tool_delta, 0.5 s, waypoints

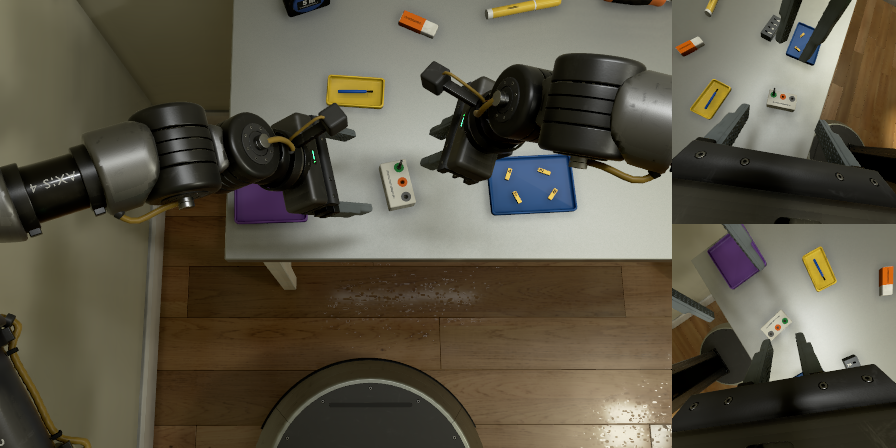R 136 777 257, -32 94 10, 30 0 95, 33. L 29 793 229, 63 77 13, 21 0 -98, 92. Camera 931, 1 98 20, 100 -1 0

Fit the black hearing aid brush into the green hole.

done
